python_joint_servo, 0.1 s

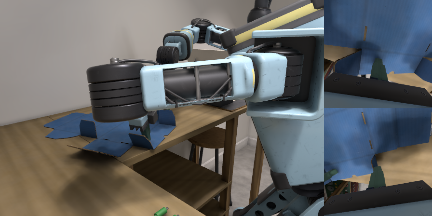R joints 134 21 -111 112 101 -70 87, 417 -53 74, 1 2 -100, -2 -100 -2, 0. L joints 112 46 -99 120 88 -66 72, 421 130 16, 1 -28 -96, -1 -96 28, 0. Torso joints 426. Base. Camera 92 812 359, 35 -89 -30, -93 -37 0
right.servo_j([2.332, 0.372, -1.933, 1.957, 1.771, -1.222, 1.513])
right.gripper.move(0.000)
left.servo_j([1.958, 0.805, -1.732, 2.088, 1.529, -1.149, 1.260])
left.gripper.move(0.000)
torso.move(0.426)
base.move(0.000, 0.000, 0.000)

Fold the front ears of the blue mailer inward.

right.servo_j([2.302, 0.351, -1.924, 1.936, 1.757, -1.152, 1.520])
left.servo_j([1.951, 0.803, -1.740, 2.081, 1.520, -1.146, 1.258])
